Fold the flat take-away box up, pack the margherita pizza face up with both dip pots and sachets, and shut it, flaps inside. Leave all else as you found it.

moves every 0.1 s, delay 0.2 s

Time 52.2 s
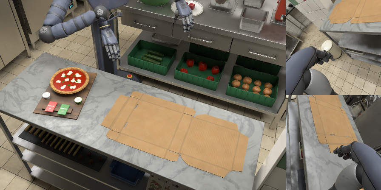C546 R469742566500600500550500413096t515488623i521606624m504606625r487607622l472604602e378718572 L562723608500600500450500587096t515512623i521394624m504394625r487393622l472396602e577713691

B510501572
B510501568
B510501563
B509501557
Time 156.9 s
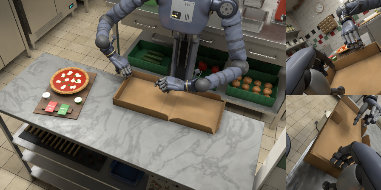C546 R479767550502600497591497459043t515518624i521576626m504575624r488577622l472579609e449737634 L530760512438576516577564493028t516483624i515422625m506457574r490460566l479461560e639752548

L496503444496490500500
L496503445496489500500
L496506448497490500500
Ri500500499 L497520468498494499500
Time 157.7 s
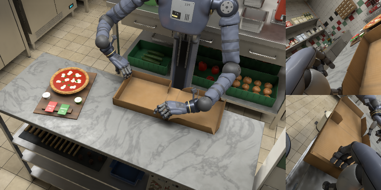C546 R479767550502600497591497459043t515518624i521576625m504575624r488577622l472579609e449737634 L529770477436577496577564505029t515484624i515422625m506457574r490460566l479461560e625749538

Ri500500501 L492502531e512508517
L481501527e502507512
L473501520e492505506
Rm499516506 L469501509e483502499
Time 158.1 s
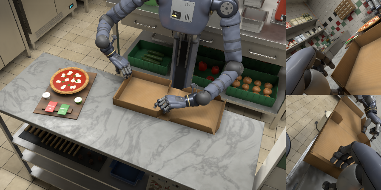C546 R479767550502600497591497459043t515518624i521577625m504574624r488577622l472579609e449737634 L528770489436577495577564505029t514484624i515422625m506457574r490460566l479461560e631752545

L469500498e478500493
L472500489t502499500
Ri500499499 L478500485
L487500489t501498500
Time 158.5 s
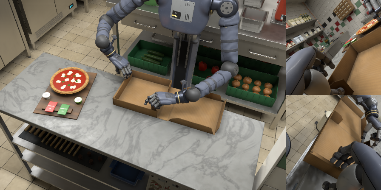C546 R479767550502600497591497459043t515518624i521577626m504575624r488577622l472579609e449737634 L516770492436577495577564505031t515485624i515422625m506457574r490460566l479461560e625754545

hold
Lt499497500
hold
L498502497t498496500
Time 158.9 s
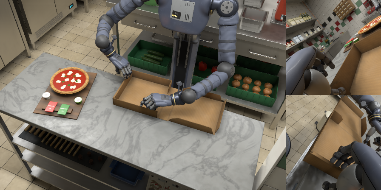C546 R479767550502600497591497459043t515518624i521576625m504575624r488577622l472579609e449737634 L512769489436577495577564505031t517485624i515422625m506457574r490460566l479461560e619752542

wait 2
R498505500 L499479500501499499500t497496500
R499495501504501502500 L502458504501498497500
R503488500502504500500 L510463515503494491500t497497500
R506483500499508499500m501498499 L518479529505490486500t500501500
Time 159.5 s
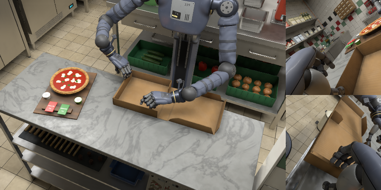C546 R478766550501600498591498459045t515518624i521576625m504579627r488577622l472579609e448737634 L512763490437578495577563507028t515482625i515422625m506457574r490460566l479461560e620752541

R507484501498510498500i500500501m501491498 L521489535506488484500t501502500
R506488502498510497500m501490497 L521496534506487484500t501503500e505507514
R504492501498509497500m500492497e505504509 L519500531506487483500
R504494500498509497500 L519501530507487483500
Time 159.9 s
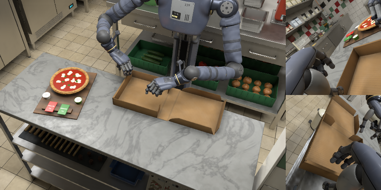C546 R481760550504600497585495448047t515517624i521576625m504583628r488577622l472579609e448736635 L520755502456589493587545523028t515482625i515422625m506457574r490460566l479461560e629750540

R506494499498510497500 L520500531507487483500
R506493500498510497500 L520500532506487483500
R506493501498510497500 L520500532506487483500
R505494501498509497500 L518500530506488483500
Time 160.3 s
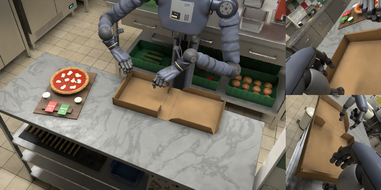C546 R483757550508599493576490436044t515517624i521576626m504577625r488577622l472579609e450737640 L530755515481598495588519544029t515484624i515422625m506457574r490460566l479461560e628753545

R503496500499505498500 L511501518504493489500
R501499500
hold
hold
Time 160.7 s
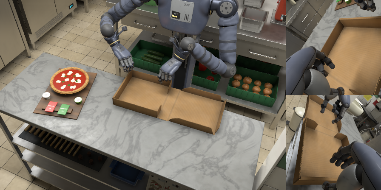C546 R484754550510599490569486429044t515517624i521576626m504577625r488577622l472579609e451738643 L537755525499600499582501557029t515484624i515422625m506457574r490460566l479461560e622754545

hold
hold
L500500501
R498501501 L502500502
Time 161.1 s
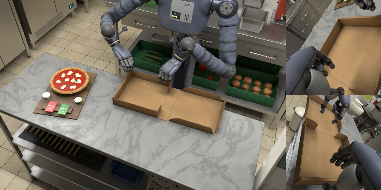C546 R485754550510599490569486429044t515517624i521576626m504577625r488577622l472579609e451738643 L537755525500600500583500556029t515484624i515422625m506457574r490460566l479461560e622754545

L502500502
hold
hold
hold
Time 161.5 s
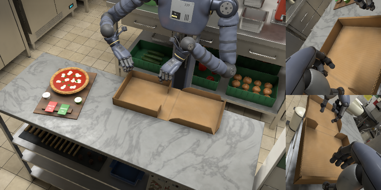C546 R484755551510599490569486429044t515517624i521576626m504577625r488577622l472579609e451738644 L538755526500600500583500556029t515484624i515422625m506457574r490460566l479461560e622754545

hold
B500500505
B500500513
B501500521
R501500499 L501500500 B501500528
B501500535
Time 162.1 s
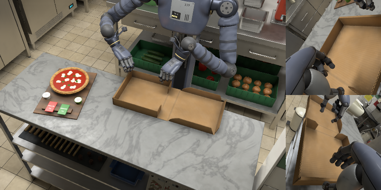C546 R485755549510599490570486430044t515517624i521576626m504577625r488577622l472579609e451738642 L539755526500600500582500558029t515484624i515422625m506457574r490460566l479461560e623754546

B501500542
L501500500 B502500547
R501500500 B502500553
B502500559
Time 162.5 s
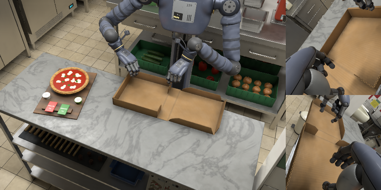C546 R493755540511599491577486438044t515517624i521576626m504577625r488577622l472579609e449738629 L549755523500600500575500566029t515484624i515422625m506457574r490460566l479461560e631754552

L501500500 B502500564
B502500568
B502500572
R501500500 B502500575
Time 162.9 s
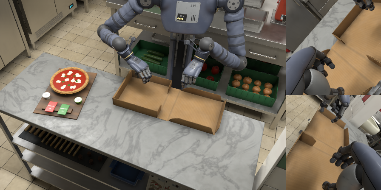C546 R509755527513599493587486453044t515517624i521576626m504577625r488577622l472579609e450738606 L567755520500600500562500578029t515484624i515422625m506457574r490460566l479461560e642754563

B503500578
B503500580
B503500581
L501500500 B502500582
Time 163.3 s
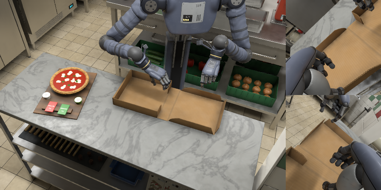C546 R532755515514599497596486474044t515517624i521576626m504577625r488577622l472579609e457738578 L591755521500600500543500590029t515484624i515422625m506457574r490460566l479461560e654754581

B502500582
B503500582
B503500580
B502500578
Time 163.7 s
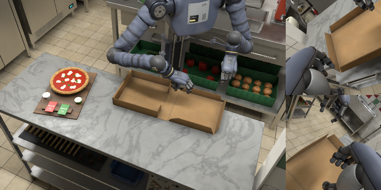C546 R560755508514599500599486499044t515517624i521576626m504577625r488577622l472579609e471738551 L615755529500600500519500598029t515484624i515422625m506457574r490460566l479461560e661754602

B502500575
B503500572
B503500568
B502500563
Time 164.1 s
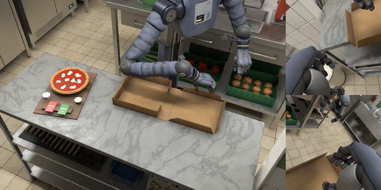C546 R588755509514599504596486523044t515517624i521576626m504577625r488577622l472579609e491738528 L636755542500600500495500600029t515484624i515422625m506457574r490460566l479461560e663754624

B502500557
R499499500 L499500500 B502500552
B501500546
B501500540
